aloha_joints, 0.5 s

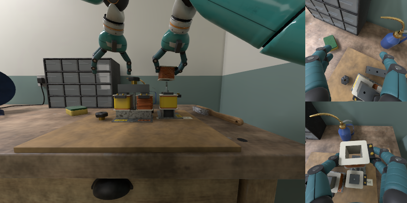R joints 100 11 -30 86 29 -93 125, 614 145 198, 67 37 -65, 49 -87 -1, 64, tips 0 -42 145, 12 45 147, -12 32 146. L joints 152 84 -115 120 -107 93 15, 531 361 197, 48 53 -70, 73 -69 -2, 117, tips 0 68 146, 12 -66 147, -12 -66 147. Torso joints 407. Base. Camera 185 36 117, 92 38 -12, 38 -92 0
[2.652, 1.470, -2.007, 2.089, -1.861, 1.615, 0.268, 0.93, 0.000, 0.068, 0.146, 0.012, -0.066, 0.147, -0.012, -0.066, 0.147, 1.745, 0.188, -0.523, 1.498, 0.507, -1.629, 2.184, 0.51, 0.000, -0.042, 0.145, 0.012, 0.045, 0.147, -0.012, 0.032, 0.146, 0.407, 0.000, 0.000, 0.000]

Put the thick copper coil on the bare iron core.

[2.653, 1.471, -2.007, 2.091, -1.862, 1.615, 0.268, 0.93, 0.000, 0.068, 0.146, 0.012, -0.067, 0.147, -0.012, -0.067, 0.146, 1.704, 0.156, -0.605, 1.460, 0.386, -1.595, 2.308, 0.39, 0.000, -0.005, 0.134, 0.012, 0.015, 0.142, -0.012, 0.002, 0.138, 0.407, 0.000, 0.000, 0.000]
